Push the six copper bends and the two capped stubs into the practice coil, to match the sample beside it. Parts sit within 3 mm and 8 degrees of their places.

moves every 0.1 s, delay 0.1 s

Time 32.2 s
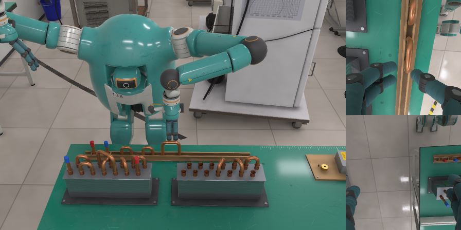C537 R362633502500600500600500496126t500425646i512574647m488574647e320610553 L494701490501600499501501600021t500520645i512482646m488481647e564627511

hold
hold
hold
L500508500
L500517500
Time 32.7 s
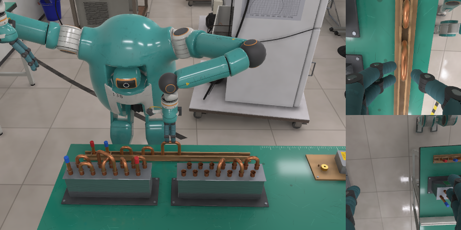C537 R362633502500600500600500496126t500425646i512574647m488574647e320610553 L493706491500600500503500600021t500520645i512482646m488481647e564630509

L500517500
L500512500
L500506500
hold
hold
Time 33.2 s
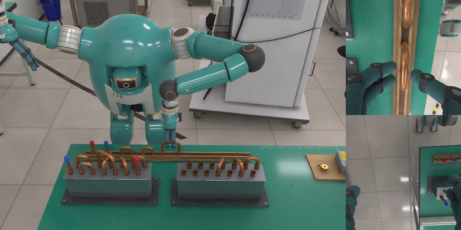C537 R362633502500600500600500496126t500425646i512574647m488574647e320610553 L493711491500600500503500600021t500520645i512482646m488481647e563633508

Lt500497500i500504500m500505499
Lt500496500m500506499
Li500504500
Lt500496500i500505500m500505500
Lt500496500m500504500
Lt500496500i500505500m500504500
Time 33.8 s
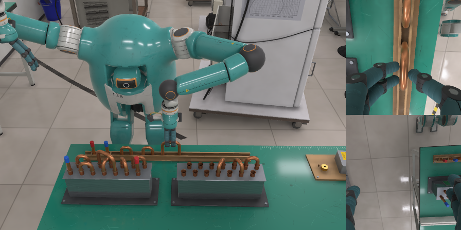C537 R362633502500600500600500496126t500425646i512574647m488574647e320610553 L493711491500600500503500600011t500515645i512487647m488488647e563633508

Lt500499500i500501500m500501500
Lt500496498i500503498m500503498
Lt500492496i500506497m500506497
Lt500489495i500508497m500508497
Lt500490496
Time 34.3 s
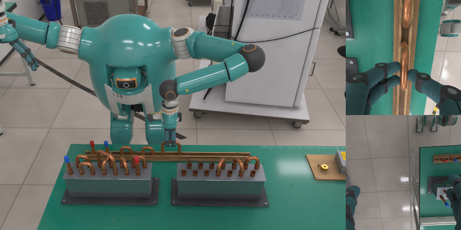C537 R362633502500600500600500496126t500425646i512574647m488574647e320610553 L493711491500600500503500600009t500514645i512488646m488488646e563633508

hold
hold
L500486500
L502470498
L508456491500502499500
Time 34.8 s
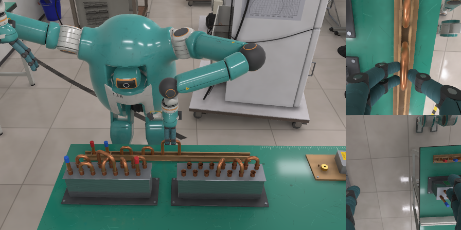C537 R362633502500600500600500496126t500425646i512574647m488574647e320610553 L493705491500600500503500600008t500514645i512489646m488489646e564630510

L515450484500505499500
L522449476500508500500
L527452470501511500500e509483516
L531455466501512500500e505486513
L533457464500513500500
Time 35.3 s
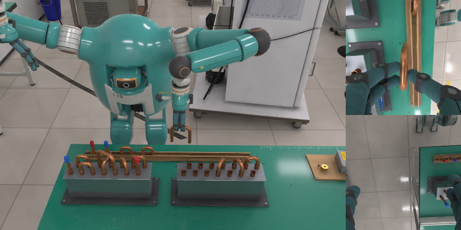C537 R362633502500600500600500496126t500425646i512574647m488574647e320610553 L504681479500600500516500599008t500514645i512489646m488489646e568622517

L535460462500514500500
L537463460500514500500
L537470460500513499500
L536478461500512499500
L532492465500510499500
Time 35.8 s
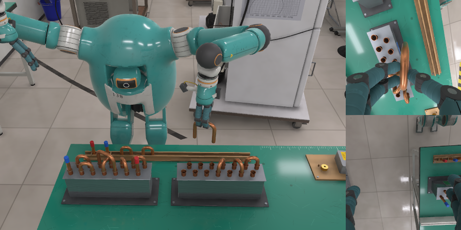C537 R362633502500600500600500496126t500425646i512574647m488574647e320610553 L525661457499600501541499591008t500514645i512489646m488489646e567619517

L526507471499508499500
L520524479499506499500
L514536485499506500500e502511497
L508539491500504500500e503511499
L503533497500502500500e503510499
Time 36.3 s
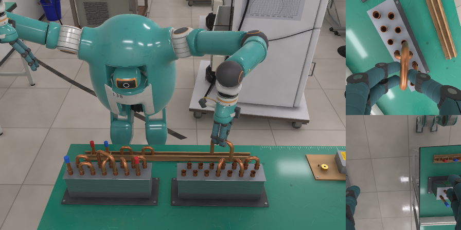C537 R362633502500600500600500496126t500425646i512574647m488574647e320610553 L534672446499600501551500586008t500514645i512488646m488489646e566622514

L500519500
hold
L500500500
hold
hold
L500503501498501500500
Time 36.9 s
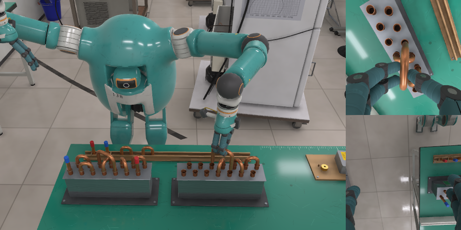C537 R362633502500600500600500496126t500425646i512574647m488574647e320610553 L535679446499600500552500585008t500514645i512488646m488489646e567625514

L499506501497501501500
L500508501
L500509500
L500509500
L500508500
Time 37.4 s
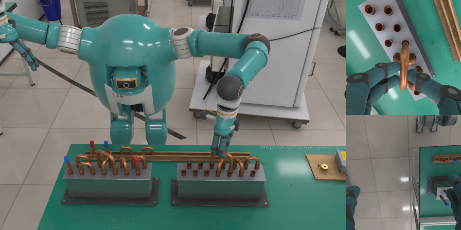C537 R362633502500600500600500496126t500425646i512574647m488574647e320610553 L535682446499600498553503585008t500514645i512488646m488489646e568627515

L500506500
L500504500
L500502500
L500501500
hold
hold
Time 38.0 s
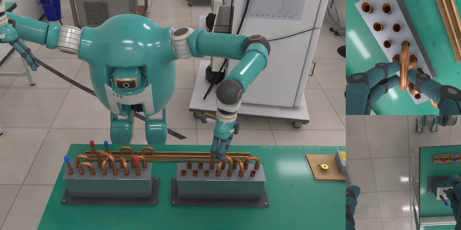C537 R362633502500600500600500496126t500425646i512574647m488574647e320610553 L535685446499600498553503585008t500514645i512488646m488489646e568627515

Lt500495499i500504499m500504499
Lt500501500i500501500m500501500
Lt500501500i500498500m500498500
Lt500503500i500497500m500497500
Lt500503500i500496500m500496500
Lt500504500i500496500m500496500
L500500500t500502500i500496500m500496500
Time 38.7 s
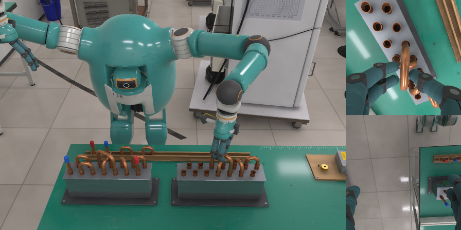C537 R362633502500600500600500496126t500425646i512574647m488574647e320610553 L535685446499600498553502585015t500517645i512485647m488485647e568628515

Lt500501500i500497500m500497500
hold
Lt500501500
L499493500m500499500
L498480501
L492474506500499500500
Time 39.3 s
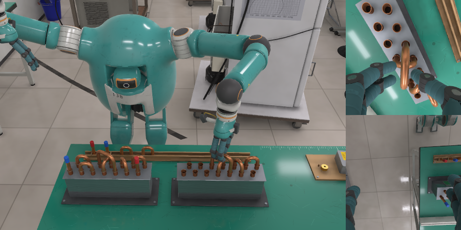C537 R362633502500600500600500496126t500425646i512574647m488574647e320610553 L534683446499600498553503585021t500520645i512482647m488482647e568627515

L481479514500497500500
L468492522500495500500
L457507530501492500500e499494501
L451519535501489500500
L449526536501487500500
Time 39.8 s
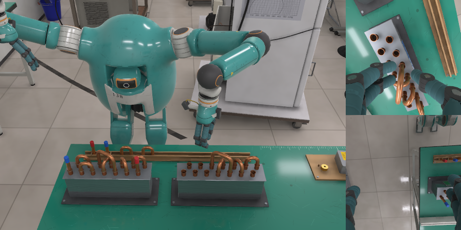C537 R362633502500600500600500496126t500425646i512574647m488574647e320610553 L516680459499600498542502591021t500520645i512482647m488481647e568623516

L450530535501486500500
L451532535501485500500
L451532535500485500500
L451532534500485500500e476507476
L452533533501486501500e471509474
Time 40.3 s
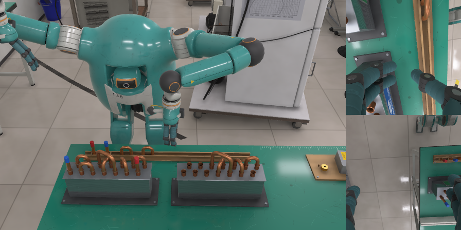C537 R362633502500600500600500496126t500425646i512574647m488574647e320610553 L489697478501600499517501599021t500520645i512482647m488481647e559627505

L453533533501488501500e466515472
L459532530501491501500e467517475
L469527522500495500500
L482518512500497501500
L493509506
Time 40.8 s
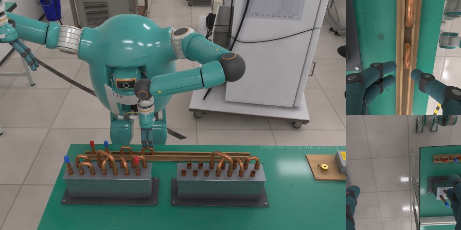C537 R362633502500600500600500496126t500425646i512574647m488574647e320610553 L471711491501600500504500600021t500520645i512482647m488481647e545633495

hold
hold
hold
L499509500
L499517500
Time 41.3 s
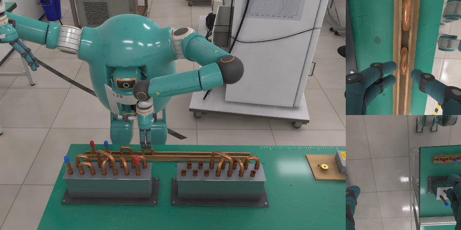C537 R362633502500600500600500496126t500425646i512574647m488574647e320610553 L470713492500600500503500600021t500520645i512482647m488481647e543636494

L499517500
L500512500
L500506500
hold
hold
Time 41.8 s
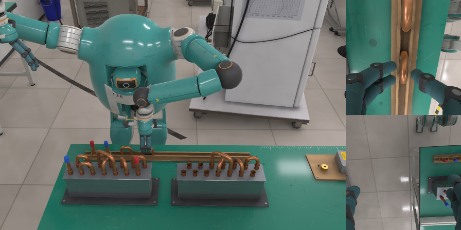C537 R362633502500600500600500496126t500425646i512574647m488574647e320610553 L470719492500600500503500600021t500520645i512482647m488481647e542640493

Lt500495500i500505500m500505500
hold
Li500505500m500505500
Lt500495500i500505500m500505500
Lt500495500i500505500m500505500
Lt500501500i500505500m500505500
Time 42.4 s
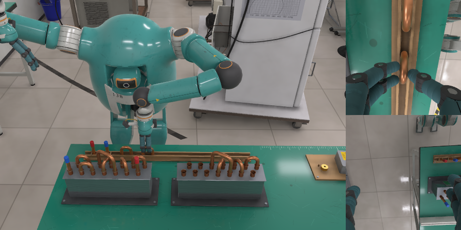C537 R362633502500600500600500496126t500425646i512574647m488574647e320610553 L470719492500600500503500600010t500514646i512487647m488487647e542640493

Lt500497499i500503499m500502499
Lt500493496i500505497m500505497
Lt500487495i500506497m500506497
Li500507497m500507497
Li500508497
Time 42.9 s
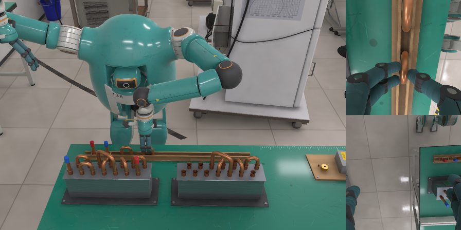C537 R362633502500600500600500496126t500425646i512574647m488574647e320610553 L470719492500600500503500600008t500513645i512488647m488488646e542640493

Lt500490496m500508497
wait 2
L500485500
L501468499
L507455494499500499500
L514451487e514469513
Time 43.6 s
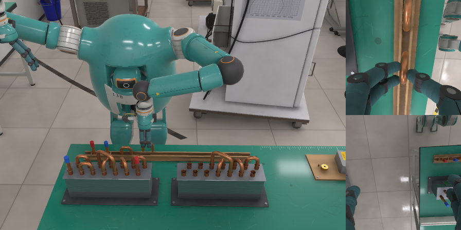C537 R362633502500600500600500496126t500425646i512574647m488574647e320610553 L471707491500600499503501600008t500513645i512488647m488488646e544633495

L524452477499500500500
L533458469
L540466463499500500500
L544473459498500500500
L546479456498500500500
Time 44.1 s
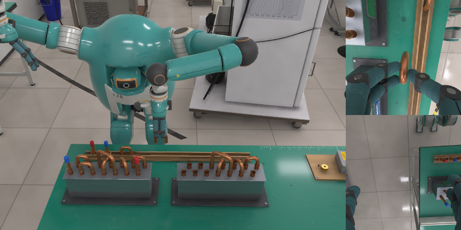C537 R362633502500600500600500496126t500425646i512574647m488574647e320610553 L486687476499600498503502600008t500513645i512488647m488488646e555624504

L547484456498500500500
L547490457e511498511
L543497459498500499500
L530508471
L517516484
